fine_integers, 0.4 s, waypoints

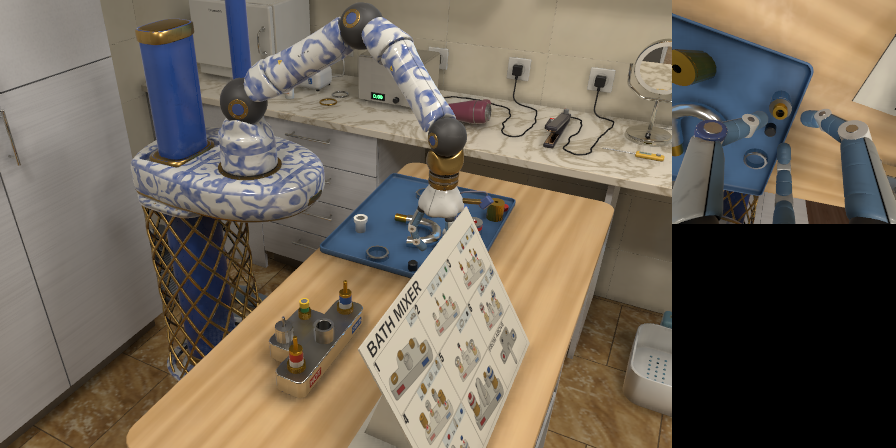R 584 -41 89, -1 0 -100, -18 -98 0, 43, tips 0 -29 146, 26 15 147, -25 15 147. Base. Camera 959 -1096 810, -44 74 -52, 86 50 -2
58399,-4114,8875,-31269,2777,146,4324,0,-2937,14619,2613,1510,14657,-2540,1464,14656,0,0,0

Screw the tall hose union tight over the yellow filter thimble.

58963,-3094,8075,-31244,2591,46,4352,0,-2866,14626,2618,1523,14652,-2480,1453,14665,20,40,-3
